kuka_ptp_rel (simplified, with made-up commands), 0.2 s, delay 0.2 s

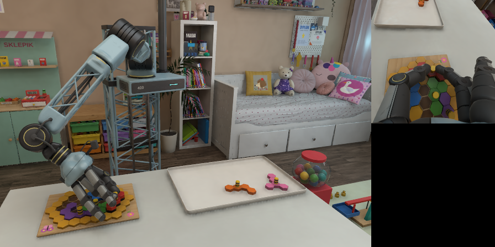R joints 26 74 -36 72 -97 -87 117, 737 -409 63, 42 64 -65, 88 -46 11, 9, tips 0 -17 176, 30 108 170, 0 15 178, -30 95 176. Torso joints 555. Camera 1459 -605 541, -79 52 -32, 54 84 2

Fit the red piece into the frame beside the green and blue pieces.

PTP_REL {A1 0.11, A2 0.32, A3 0.09, A4 -0.29, A5 0.08, A6 0.08, A7 -0.01}
GRIP(0.0)
